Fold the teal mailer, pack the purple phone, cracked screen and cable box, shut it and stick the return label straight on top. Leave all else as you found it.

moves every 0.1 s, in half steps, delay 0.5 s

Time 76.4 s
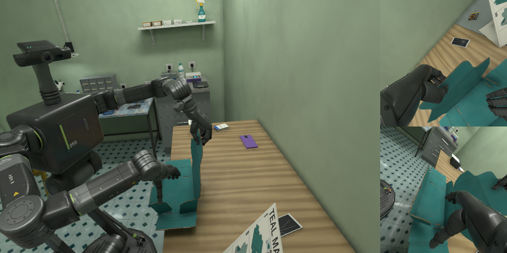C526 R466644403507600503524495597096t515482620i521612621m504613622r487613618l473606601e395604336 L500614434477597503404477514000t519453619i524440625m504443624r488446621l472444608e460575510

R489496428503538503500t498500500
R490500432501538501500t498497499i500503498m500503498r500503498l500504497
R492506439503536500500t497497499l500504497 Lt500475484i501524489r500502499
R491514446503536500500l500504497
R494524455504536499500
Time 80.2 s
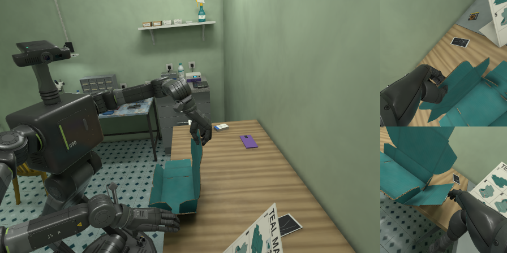C526 R460659375510597520597486520096t515474615i521620615m504620616r487620613l472615595e363608322 L500614434477597503404477514000t518453619i523440625m505443624r487444622l472444608e460575510

R499506552514528477500t499499500 L475506500500502494500
R501504551514528477500 L475506500500502494500r501500500
R501506551514528477500i501500501 L475508500
R499504538508520483500 L475508500500500497500
R500502520503510491500 L475508500499500496500
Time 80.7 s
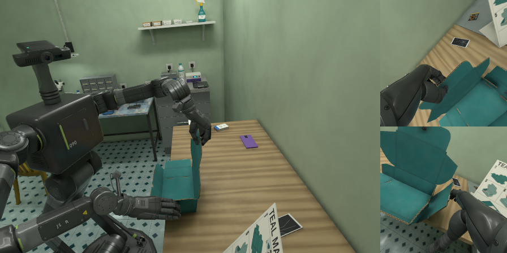C526 R461657388519592533598479504096t516474615i521621615m504621617r487621612l472615594e364614324 L499614434479598503403479514000t518453620i523440625m505443624r487445622l472444608e460575511

R500500506 L475508500500502494500
Rt500501500i501497501m500499500r500499501l499501499 L475506500499502496500
R500498503500498497500t500503501i500496502r500497502 L480506500500500497500
R504496507500498494500t501508504i500493504m500497501r500495503l500499501e504498499 L489506500500500500500
R507494510498496493500t501517507i500489505m500495502e506498500
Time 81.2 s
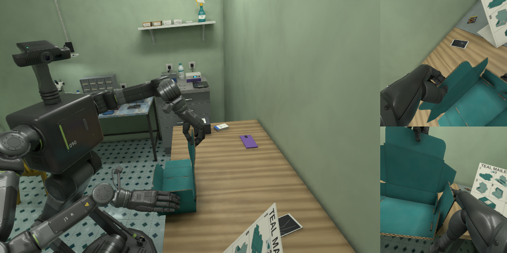C526 R461658400543583536590462479096t515473615i521621615m504621617r487622612l472615594e361634334 L493613434484599502402484515000t518453619i522440625m505443624r488445622l472444608e459575513

R506492511498496493500t502530509i500482506m500491502r500495503l500497502
R506494511497494494500t502537507i500479505m500490502
R506494511500494494500t502531504i500484504
R507492513498494493500t501522501i500488503m500495502r500498502l499498501
R507492515498492493500t501516500i501489505m500492505r500492504l500494505 Lt499475485m500507497r500504498
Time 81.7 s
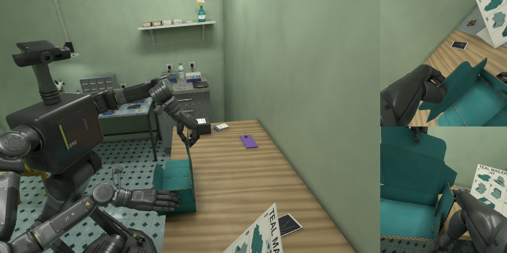C526 R462658401546581536589460478096t515476616i521618617m504619617r487619614l472614595e361635335 L489613434489599502402489516000t518453619i522440625m505443624r488445622l472444608e459575515

R506490520497482492500t501506501i501493505r500489504l500492506 L497506500
R505492524496470493500t501497501i503497503m500497504r500490503l500493505 Lt499474484r500502499
R502494527491466497500t500503500i504489501m500490502r500491501l500492504
R499498530486472503500t500498499i504495499m500492501r500490500l500492504
R496502535482476507500t499498499i505499499m500494500r500493500
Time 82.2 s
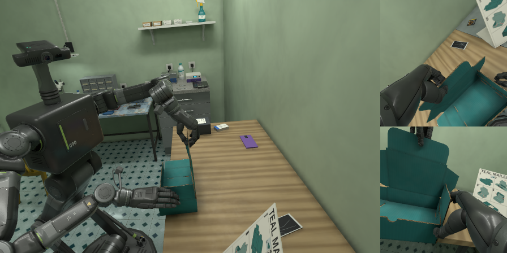C526 R464657403549579537587455482080t514508625i519599623m504608620r487614618l472610598e362636335 L489613434489599502402489515000t518453620i522440625m505443624r488445622l472444608e459575515

R494508538478478509500t497494499m501498500r500498500
R494512541475476509500t498489499i507504501m502504500r500506500l500505498 Lt504473483i498521491m501509496r500505498
R492516545470476510500i506502501m502499500r500504500l500503498
R491520547468474510500i507501501m502501500r500504500l500503498
R492522545465472510500t500499500i509499502r500501500l500501500
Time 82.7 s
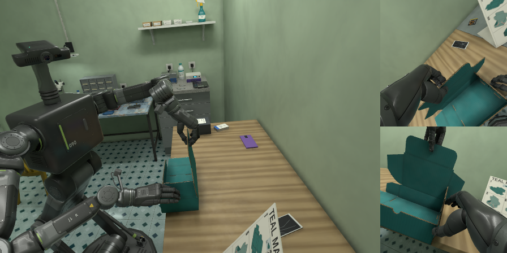C526 R465656406544580540588452500077t518505626i513596625m503598625r487598622l472598605e366630332 L489613435489599502402489515000t517454620i521441625m504443624r488446621l472444608e459575515

R494524544463478515500t500501500i511498502m502499501l500499501e567464517
R500518523461492515500t500501500i511496502m502498501l500502499e565470522
R497520514463502515500t500503501i505497501r500499500l500502499e563482533
R497526511463506515500t500511502i501493502m502496501l500499500e560490536
R499526504472506515500t501519502i498490502m502492501
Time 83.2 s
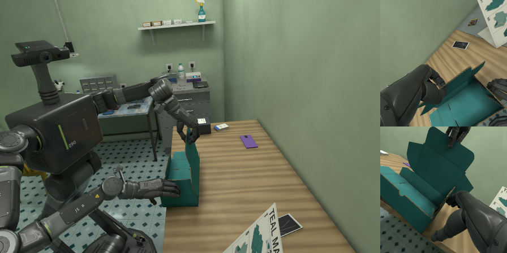C526 R464657409537589525589458519092t515494624i511601624m501600625r487599622l472599605e375623332 L489612435490599503402490515000t514456621i516442624m504442624r487445621l472444608e459575515

R499524501483502512500t501527500i498485502m502488501
R499520496493500510500t501524499i499487501l499502499
R497520494t499482498i500505498m503497502
Rt500476497i500509497m503496502
Rt501473496i500511497
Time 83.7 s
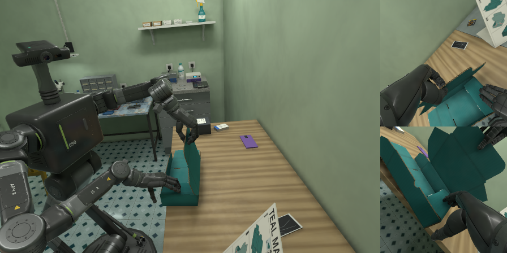C526 R463660415529596499590473534088t515498625i522600626m502602624r487599622l472599605e389618338 L488612435489599502402489516000t515456621i516443624m505443624r487446621l472444608e459575515

Rt500491498i500504499m501494501r501498500
Rt500501500i500500501 L504516496
Ri500498501m501492502 L508514500500502503500
Rm501492502 L513512507500504503500
Rm501491502r501497501 L516512510500506503500
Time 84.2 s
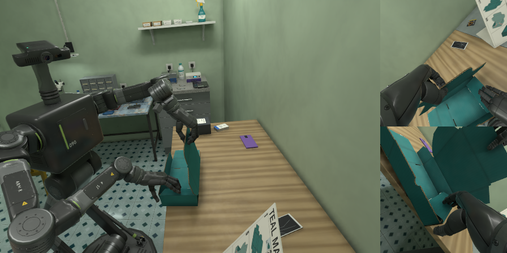C526 R463661415527596492591478535082t515502626i521596626m504602624r487600621l473596607e392618340 L488612435489599502402489516000t515456621i516443624m505443624r487446621l472444608e459575515

Rr501497501 L517510511500506503500e497498514
Rm499490501 L516508512501508504500e497498514
Rr500497501 L514508511500508503500t505472483r501503499
Rm499489501 L514508511501506501500
Rm499490500r500497501 L516506512501506501500t504471483i503521490m500510496r501504499
